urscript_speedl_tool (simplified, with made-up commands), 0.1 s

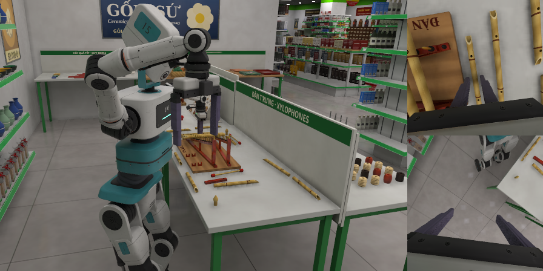R -14 292 878, 0 100 0, 73 0 69, 128. L -11 710 2161, 0 100 1, -27 -1 96, 31. Base. Camera 739, 1 31 95, 100 -2 0

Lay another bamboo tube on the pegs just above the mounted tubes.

right: speedl(in_tool([0.000, 0.000, 0.000, 0.00, 0.00, 0.00]), a=5)
right: rq_move(0)
left: speedl(in_tool([0.000, -0.005, 0.040, 0.00, 0.00, 0.00]), a=5)
left: rq_move(194)
set_base([0.000, 0.000, 0.00])
